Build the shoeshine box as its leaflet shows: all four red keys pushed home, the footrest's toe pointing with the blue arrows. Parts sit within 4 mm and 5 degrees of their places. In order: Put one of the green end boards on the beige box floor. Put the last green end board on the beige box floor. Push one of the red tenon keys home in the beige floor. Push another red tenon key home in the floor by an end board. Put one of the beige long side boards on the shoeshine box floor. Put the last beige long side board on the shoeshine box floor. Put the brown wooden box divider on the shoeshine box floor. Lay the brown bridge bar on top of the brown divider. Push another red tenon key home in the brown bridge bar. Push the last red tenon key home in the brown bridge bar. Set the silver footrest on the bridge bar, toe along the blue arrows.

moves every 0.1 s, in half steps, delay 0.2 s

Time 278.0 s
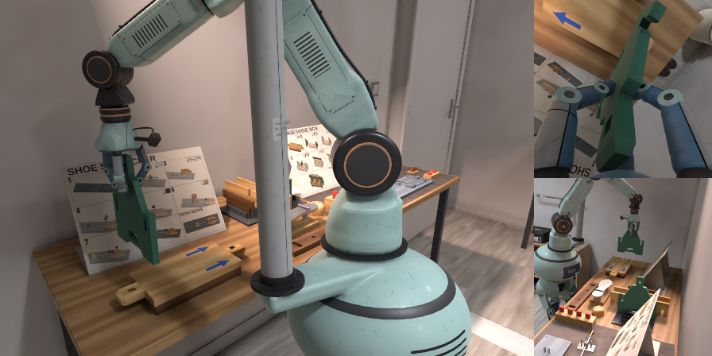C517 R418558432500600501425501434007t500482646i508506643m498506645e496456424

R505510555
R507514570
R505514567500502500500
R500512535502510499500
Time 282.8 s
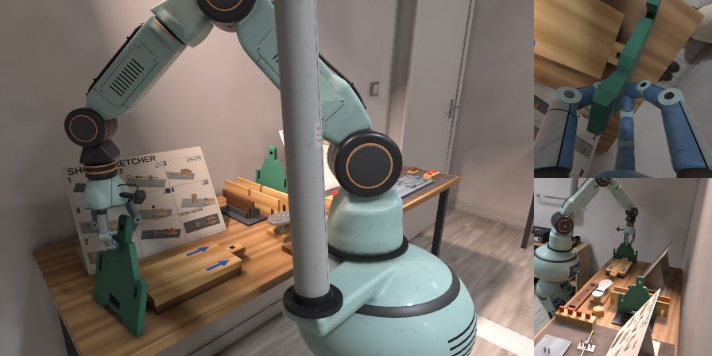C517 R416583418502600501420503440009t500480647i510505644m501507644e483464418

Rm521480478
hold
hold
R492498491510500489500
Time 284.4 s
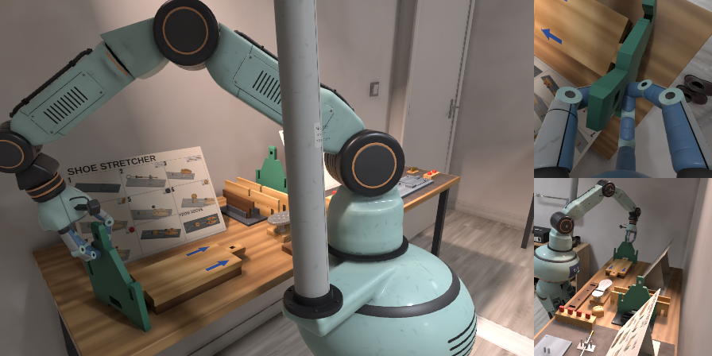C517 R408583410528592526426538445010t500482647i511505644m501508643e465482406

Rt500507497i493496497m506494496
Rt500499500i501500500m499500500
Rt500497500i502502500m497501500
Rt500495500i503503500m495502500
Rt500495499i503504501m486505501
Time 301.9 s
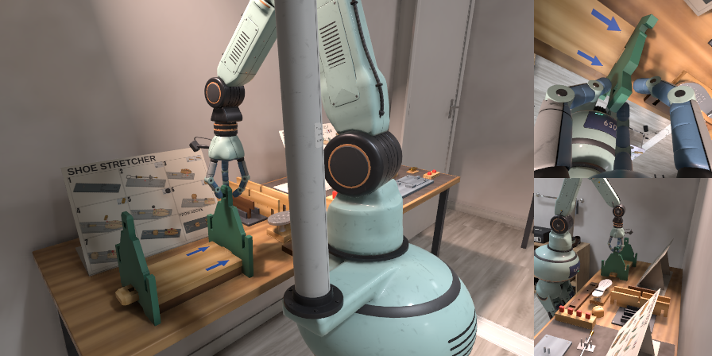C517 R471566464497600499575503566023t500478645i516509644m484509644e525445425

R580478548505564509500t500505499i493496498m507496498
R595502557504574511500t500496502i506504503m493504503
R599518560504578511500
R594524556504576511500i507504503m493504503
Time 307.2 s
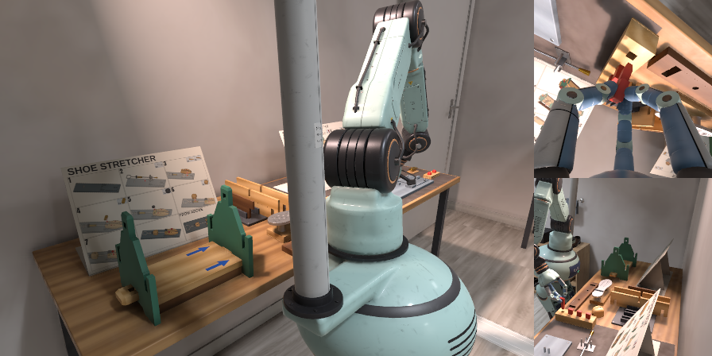C517 R584597532462582542427500432006t500484646i505507643m494506644e575472470

R450458471497488499500
R424452455497482495500t500519489i485487487m516487487
R406458444497474495500t500522488i482486485m519486485
R396472439495464496500t500524486i479485482m521485482
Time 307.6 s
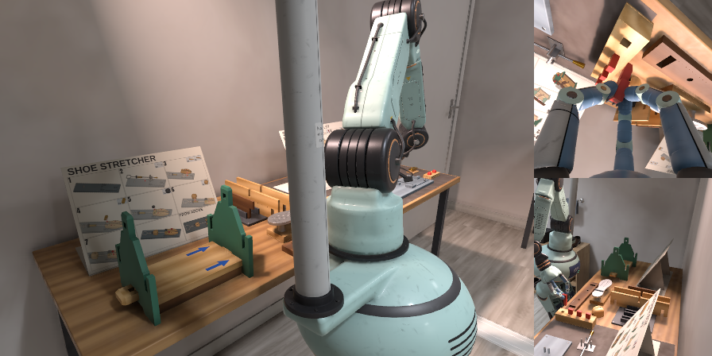C517 R577591528460583539431500428006t500484646i505507643m494506644e567465465

R392484436495456496500t500525485i478484481m522484480
R392492436495448499500
R392496436495442499500
R392500436497438502500
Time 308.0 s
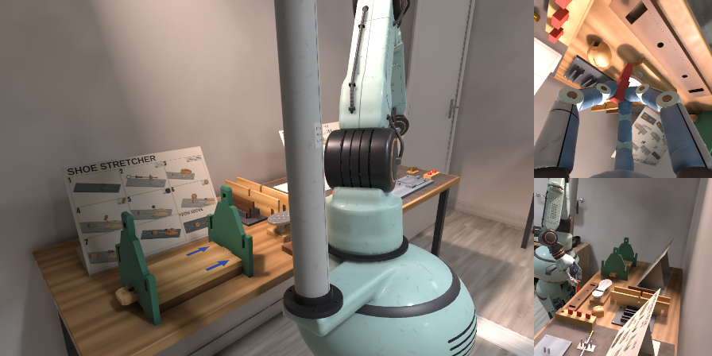C517 R554585514455586525453501411005t500485646i505507643m495506643e555458459

R392502436496436505500
R392502436496434509500
R390504437497436514500
R389506436498440515500
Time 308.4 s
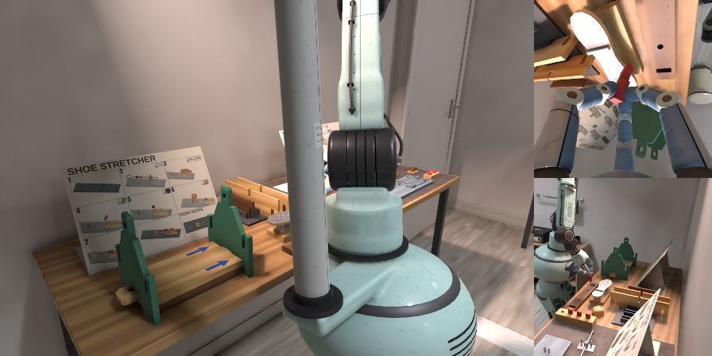C517 R530585500448585499498498400005t500485646i505507643m495506643e545457459

R392506436499446517500
R391510435499452517500
R393514438499460517500
R393522438499466517500
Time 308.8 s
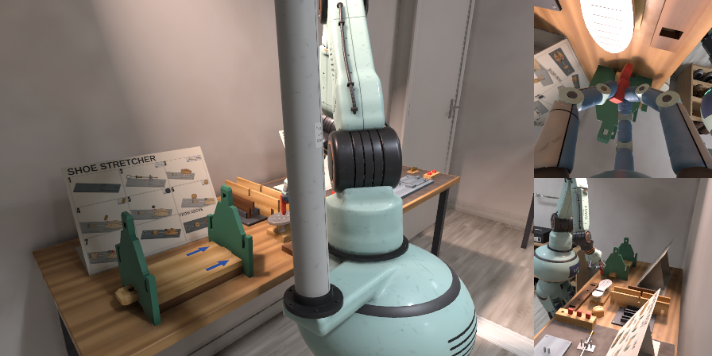C517 R506586485445579475540499409005t500485646i505507643m495506643e534459462

R402530442499472514500
R420534452500480512500
R442532465501488509500
R471520482
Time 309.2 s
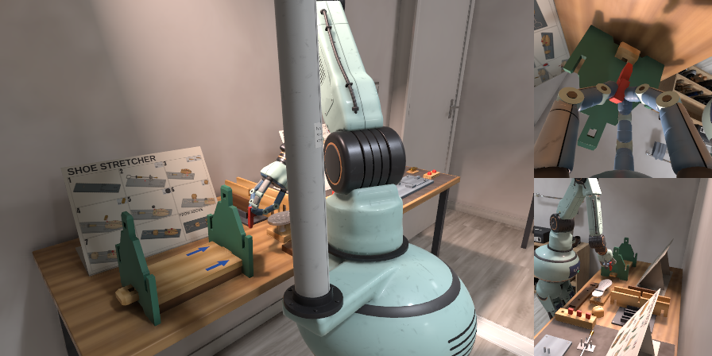C517 R484591472445574461561504421005t500485646i505507643m494506643e521464466

R491508496
Rt500522487i481485484m520485483
Rt500517491i486488489m515488489
R500502500498500501500
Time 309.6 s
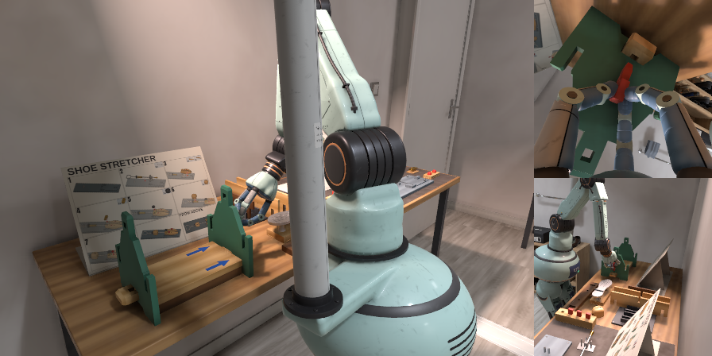C517 R478595469445572459564505423005t500485646i505507643m495506643e518466467

R499510494498498501500
R498518489498496501500
R496522489
R493522492
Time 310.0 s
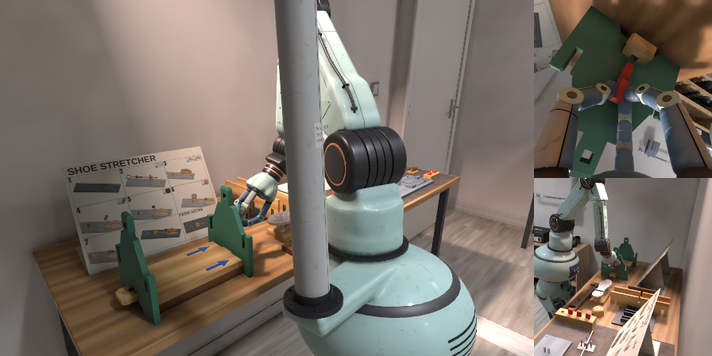C517 R478596468444572458565505424006t500484646i505507643m494507644e518468469

R495522496
R496524498
R497526499501500497500
R499528498504500495500
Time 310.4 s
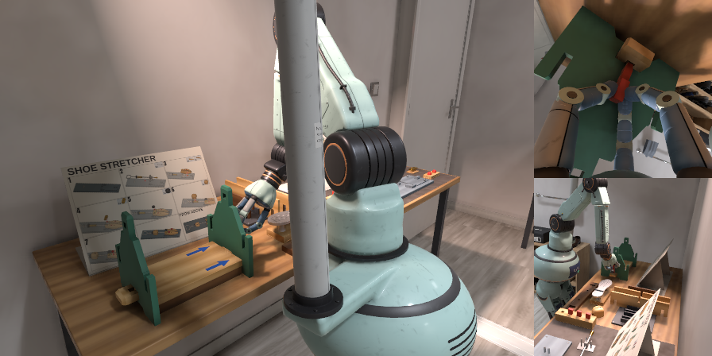C517 R477601466445571457565505424006t500484646i505507643m494507644e515472473

R499528498506502494500
R499526498504502495500
R499518498502500496500t500520489i484487487m518487486
Rt500522487i481485484m520485483
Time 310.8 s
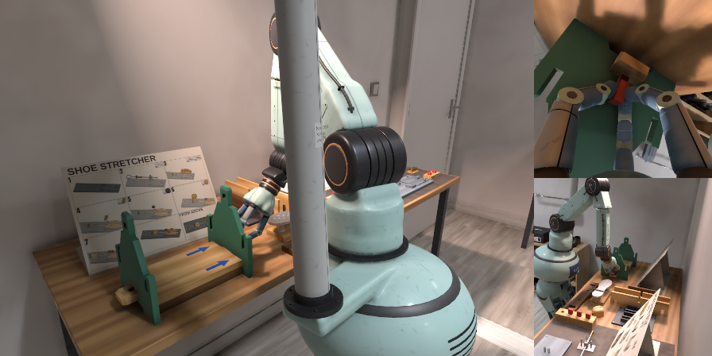C517 R477607466447574459565505424006t500484646i505507643m494507644e513475475

Rt500525485i479484481m523484480
hold
Rt500519490i484488487m518487486
R500502500t500506497i494495496m506495496
R500500500t500499500i501500500m499500500
R501496502497498499500t500498500i502501500m498501500
R503490505493498500500
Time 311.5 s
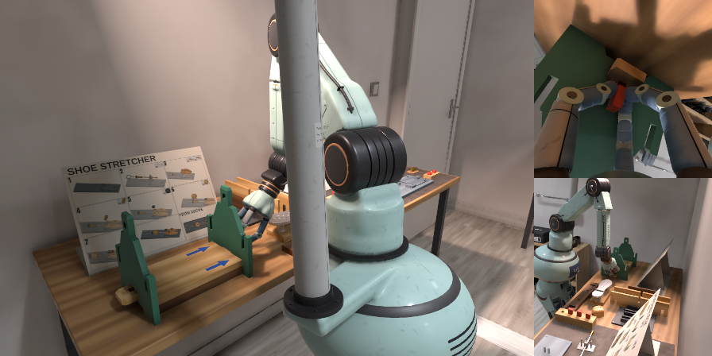C517 R476608466447575459565505424007t500484646i505507643m494507644e513475475

R503488505492498498500
R502488503492498498500
R501492502
hold
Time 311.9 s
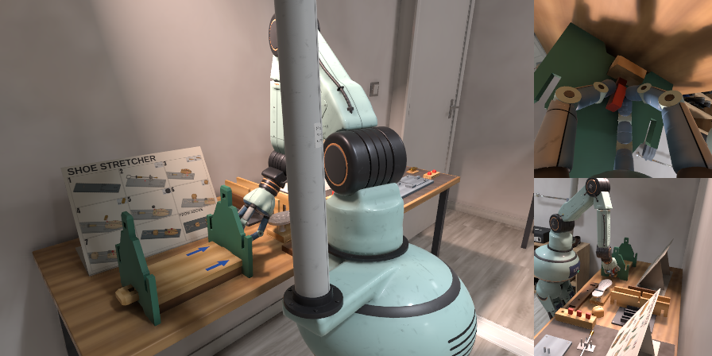C517 R477606467449573455566501425011t500481646i507508643m492508644e514475475

Rt500501499
hold
Ri499499500
R496502498498500501500
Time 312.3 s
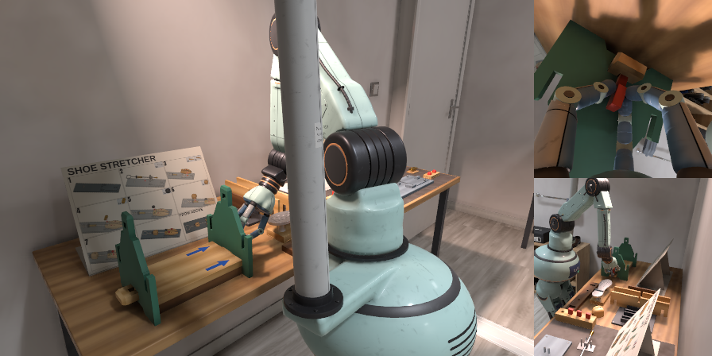C517 R477605467449573454566499425011t500482646i507508643m492508644e514475475

R492502495498500504500
R492504495
R495506496498500501500i499499499
R496510498500500500500
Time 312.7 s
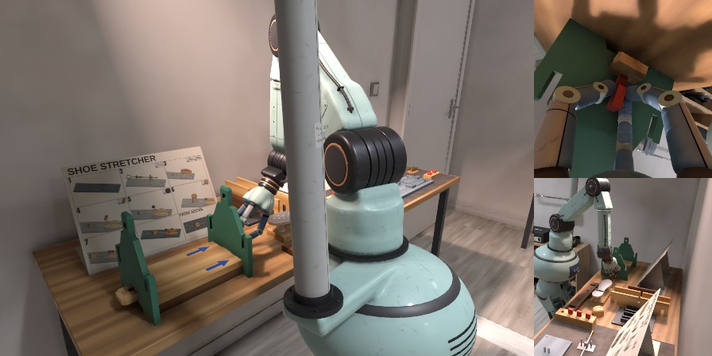C517 R476606466448572453567500425011t500482646i507508644m492508644e513476475

R497512499503500498500
R499508498
hold
hold
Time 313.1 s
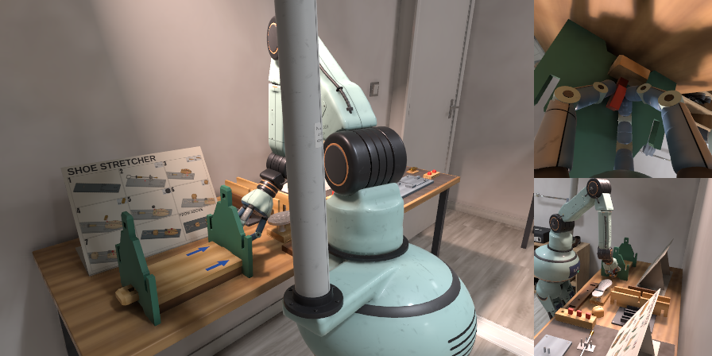C517 R475608466449572454567500425010t500482646i506508643m492508644e512477476

Ri500499500
Rt500502500i501500500
Ri501500500
Rt500497500i506503501m495503501
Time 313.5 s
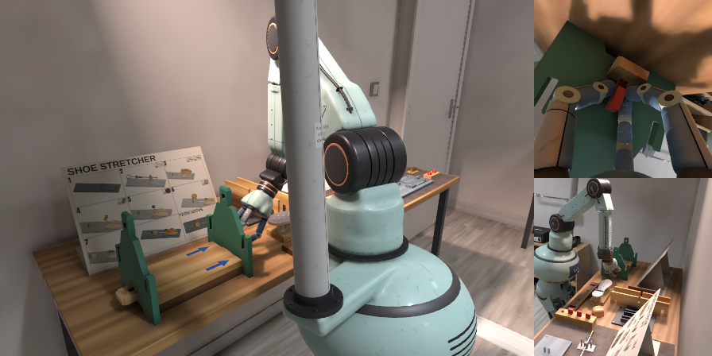C517 R475608466449572454567500425010t500482646i507508643m492508644e512477476

Rt500495500i510503502m491503502
R501500502t500495500i511503503m488503502
Rt500499500m488503502
Rm490502502
